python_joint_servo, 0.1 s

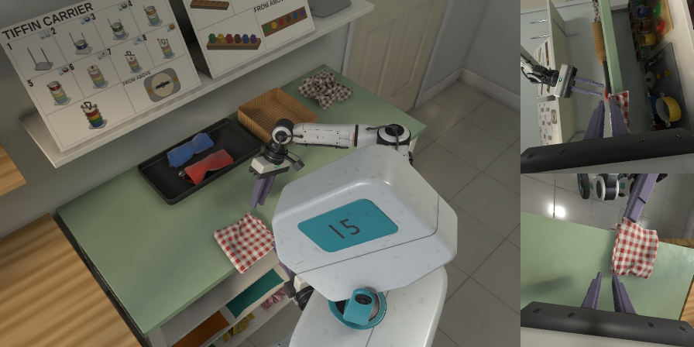R joints 83 74 -90 91 -74 71 -146, 479 -371 829, 13 35 -93, 32 87 37, 23. L joints 39 -13 -114 81 -51 -76 -167, 356 -273 800, 82 -57 0, 0 0 -100, 13. Torso joints 290. Base. Camera 41 410 1942, 32 -59 -74, -87 -49 0
right.servo_j([1.452, 1.287, -1.567, 1.595, -1.291, 1.232, -2.548])
right.gripper.move(0.023)
left.servo_j([0.688, -0.233, -1.986, 1.407, -0.894, -1.319, -2.920])
left.gripper.move(0.013)
torso.move(0.290)
base.move(0.000, 0.000, 0.000)

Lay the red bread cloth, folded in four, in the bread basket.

right.servo_j([1.477, 1.305, -1.546, 1.601, -1.282, 1.280, -2.547])
left.servo_j([0.684, -0.227, -1.991, 1.419, -0.899, -1.329, -2.924])
